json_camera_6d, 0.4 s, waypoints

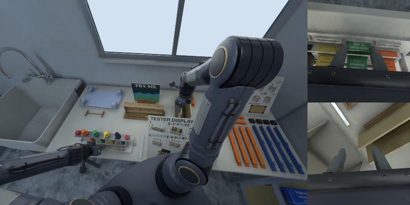R 166 30 719, 0 61 79, 58 -65 50, 55. L -347 280 744, 4 19 98, -100 -7 6, 47. Base. Head -25 52. Camera 799, 0 -61 -79
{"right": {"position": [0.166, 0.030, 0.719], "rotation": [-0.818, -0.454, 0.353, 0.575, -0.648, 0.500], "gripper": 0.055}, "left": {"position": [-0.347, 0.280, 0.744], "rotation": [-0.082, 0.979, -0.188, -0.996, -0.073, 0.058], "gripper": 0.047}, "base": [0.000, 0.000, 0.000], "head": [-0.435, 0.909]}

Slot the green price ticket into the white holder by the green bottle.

{"right": {"position": [0.166, 0.030, 0.719], "rotation": [-0.818, -0.454, 0.353, 0.575, -0.647, 0.500], "gripper": 0.055}, "left": {"position": [-0.347, 0.280, 0.744], "rotation": [-0.077, 0.980, -0.182, -0.996, -0.069, 0.051], "gripper": 0.062}, "base": [0.000, 0.000, 0.000], "head": [-0.433, 0.909]}
